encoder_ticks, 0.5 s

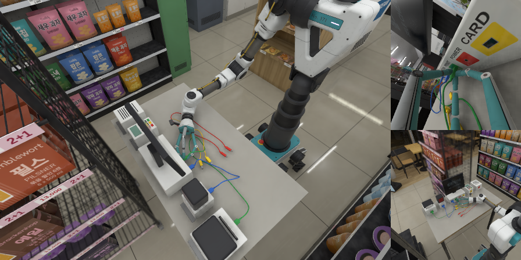R joints 14 19 -11 88 97 -44 106, 677 -58 38, 60 79 -8, -7 -4 -100, 2, tips 0 -14 197, 3 1 196, -5 1 196. Torso joints 339. Base. Camera 831 341 801, -30 -52 -80, -82 56 -6
2211,2263,1927,3054,3154,1543,3250,2,0,-14,197,3,1,196,-5,1,196,339,0,0,2048

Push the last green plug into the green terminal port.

2221,2259,1925,3041,3149,1549,3253,69,0,31,176,-40,-23,164,40,-23,164,339,0,0,2048
